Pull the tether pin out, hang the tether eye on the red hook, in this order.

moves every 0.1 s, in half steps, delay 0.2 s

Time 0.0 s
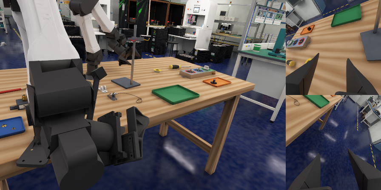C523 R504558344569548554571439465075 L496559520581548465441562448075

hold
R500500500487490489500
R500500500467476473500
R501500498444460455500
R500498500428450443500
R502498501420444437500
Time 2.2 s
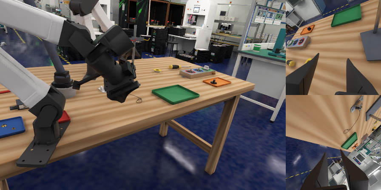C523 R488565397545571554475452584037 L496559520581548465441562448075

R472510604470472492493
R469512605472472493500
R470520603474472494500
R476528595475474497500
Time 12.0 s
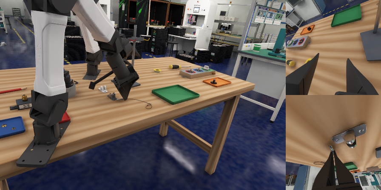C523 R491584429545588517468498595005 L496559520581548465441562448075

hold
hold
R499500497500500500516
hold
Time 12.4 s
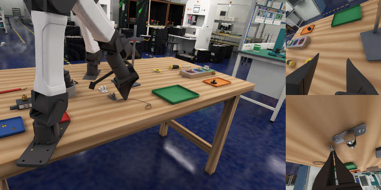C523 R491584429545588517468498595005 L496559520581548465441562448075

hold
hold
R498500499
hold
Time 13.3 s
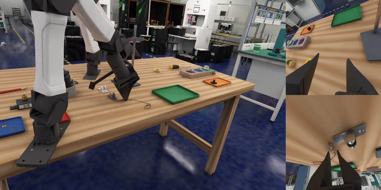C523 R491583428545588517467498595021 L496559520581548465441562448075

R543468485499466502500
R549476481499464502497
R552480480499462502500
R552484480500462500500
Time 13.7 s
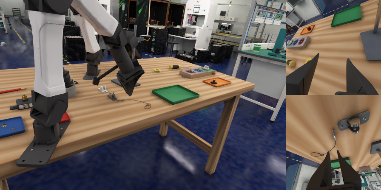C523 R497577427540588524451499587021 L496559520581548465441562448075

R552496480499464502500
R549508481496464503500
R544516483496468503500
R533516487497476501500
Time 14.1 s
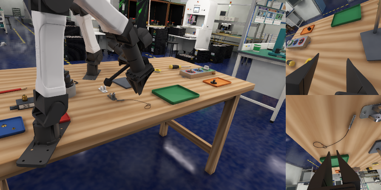C523 R507574423533589533431499572018 L496559520581548465441562448075

R520510492500486500500
hold
hold
hold
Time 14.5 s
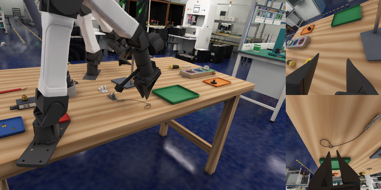C523 R512577421527590535422499562018 L496559520581548465441562448075

R510514503
R515528501504500500497
R512534497
R507530495
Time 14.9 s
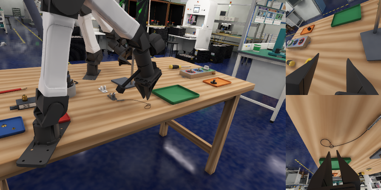C523 R514579421528589537422499562016 L496559520581548465441562448075

R504526497
R501526498
R499520497
hold
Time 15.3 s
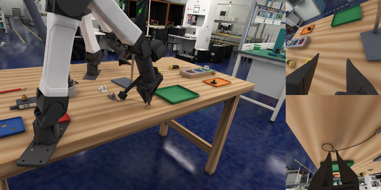C523 R515583421528589537422498562015 L496559520581548465441562448075

hold
R501504498500498500485
hold
hold
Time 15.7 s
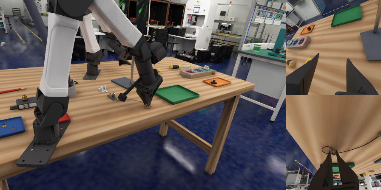C523 R515584421528589537422498562004 L496559520581548465441562448075

hold
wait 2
R487492498497494501500
R474482499495488502500
R455474496490478506500
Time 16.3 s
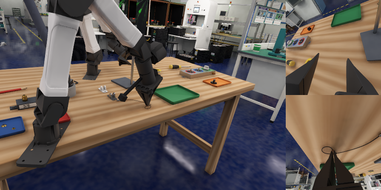C523 R514584421527589537421499561003 L496559520581548465441562448075

R442466501488470507500
R447448508493472505500
R464430516502478501500
R478406527510484498500
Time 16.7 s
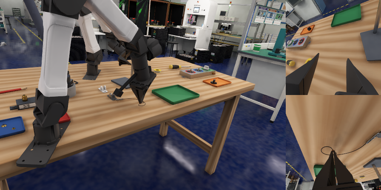C523 R504579420517592534412499548003 L496559520581548465441562448075

R485392535515486496500
R486382542517486497500
R486380542517486497500
R487380540517488497500
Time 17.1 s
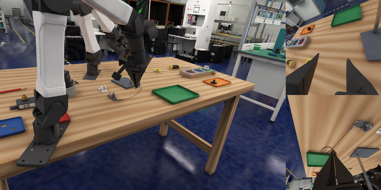C523 R501560426515589543408496539003 L496559520581548465441562448075

R490380535517488497500
R492380536518488495500
R492384540518488495500
R490396548515488496500
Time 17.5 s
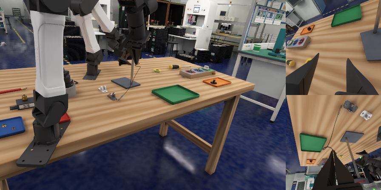C523 R500538433513583554405494531003 L496559520581548465441562448075

R489414555512488497500
R489438559512490499500
R487458558509492500500
R490476553507494499500
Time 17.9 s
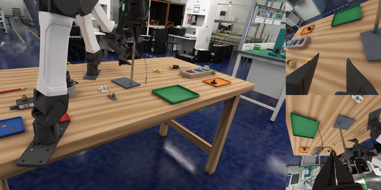C523 R498521443511577562403494524003 L496559520581548465441562448075

R492488545507494499500
R494498526
hold
hold
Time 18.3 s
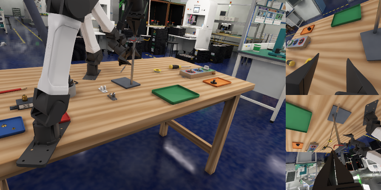C523 R496518451508575566402494520003 L496559520581548465441562448075

hold
hold
hold
hold
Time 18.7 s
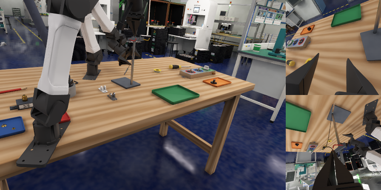C523 R496518451508575566402494520003 L496559520581548465441562448075

hold
hold
hold
hold
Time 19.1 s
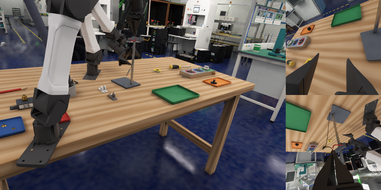C523 R496518451508575566402494520003 L496559520581548465441562448075

hold
hold
hold
hold
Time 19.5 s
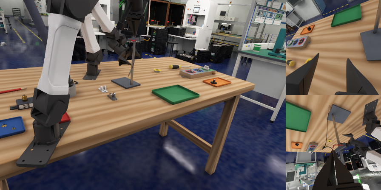C523 R496518451508575566402494520003 L496559520581548465441562448075

hold
hold
hold
hold
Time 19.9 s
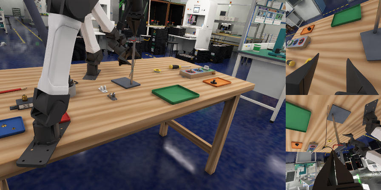C523 R496518451508575566402494520003 L496559520581548465441562448075

hold
hold
hold
hold
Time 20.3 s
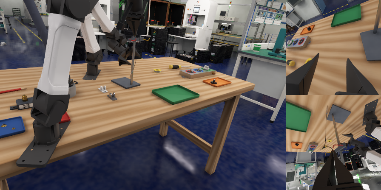C523 R496518451508575566402494520003 L496559520581548465441562448075

hold
hold
hold
hold
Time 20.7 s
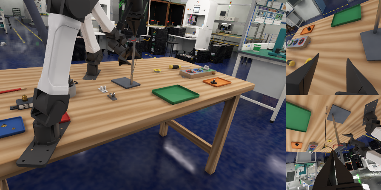C523 R496518451508575566402494520003 L496559520581548465441562448075

hold
hold
hold
hold
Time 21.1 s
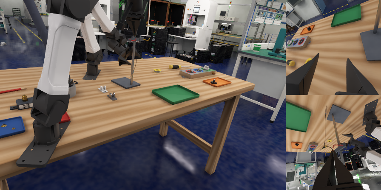C523 R496518451508575566402494520003 L496559520581548465441562448075

hold
hold
hold
R503508504
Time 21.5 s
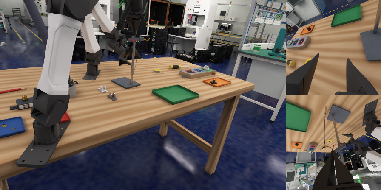C523 R496518451508575566402494520003 L496559520581548465441562448075

R505518504504498500500
R500522504
R499516502
R499508502
R496508503
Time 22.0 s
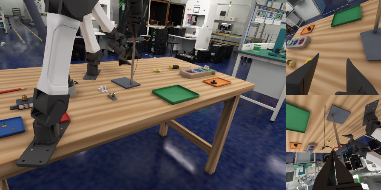C523 R497522452508574566402493519003 L496559520581548465441562448075

R496510503
R496510503
R496506503500500500500
hold
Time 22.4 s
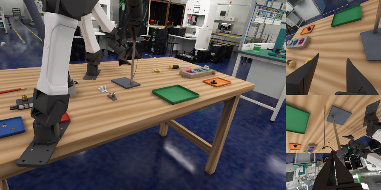C523 R496524452508574567402493519003 L496559520581548465441562448075

R497498501
hold
hold
R500500500
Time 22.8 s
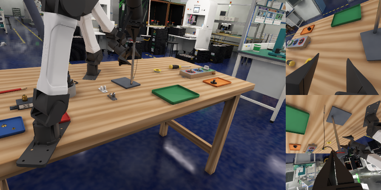C523 R496525452508574567402493519003 L496559520581548465441562448075

hold
hold
hold
R500500500
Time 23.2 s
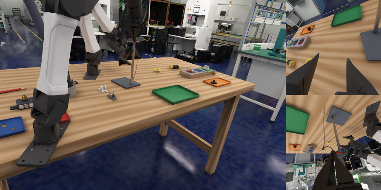C523 R496525452508574567402493519003 L496559520581548465441562448075

hold
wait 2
R500500500500500500511
hold
R497500501500500500503
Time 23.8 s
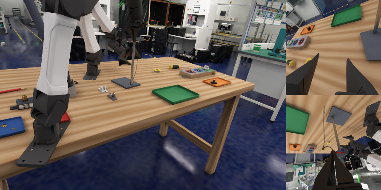C523 R496525452508574567402493519015 L496559520581548465441562448075

R497494492
R497486479500502500521
R491482463
R491484445501500498524
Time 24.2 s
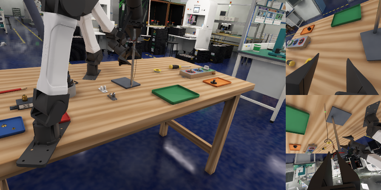C523 R496524451508574566402493519038 L496559520581548465441562448075

R489488430
R486492422500500500515
R486496429
R487500440
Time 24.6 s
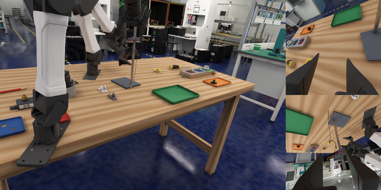C523 R495522439509574567402494520075 L496559520581548465441562448075

R490500462
R493500479
hold
hold
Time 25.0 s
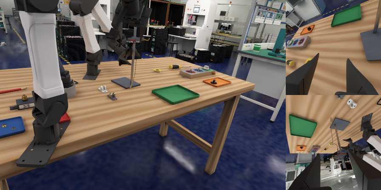C523 R493522432508574567402494520075 L496559520581548465441562448075

hold
hold
hold
hold
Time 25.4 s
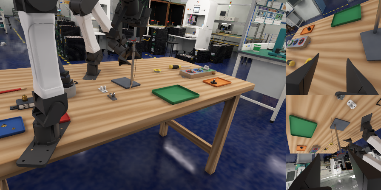C523 R493522431508574567402494520075 L496559520581548465441562448075

hold
hold
hold
hold
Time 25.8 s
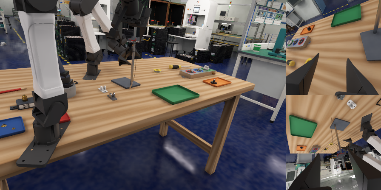C523 R493522431508574567402494520075 L496559520581548465441562448075

hold
hold
hold
hold
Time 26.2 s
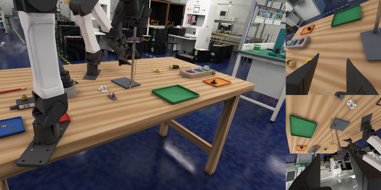C523 R493522431508574567402494520075 L496559520581548465441562448075

hold
hold
hold
hold
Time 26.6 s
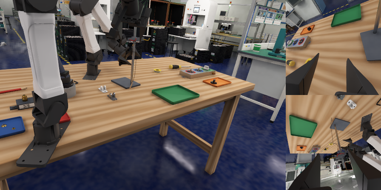C523 R493522431508574567402494520075 L496559520581548465441562448075

hold
hold
hold
hold
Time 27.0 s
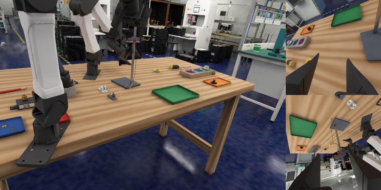C523 R493522431508574567402494520075 L496559520581548465441562448075

hold
hold
hold
hold
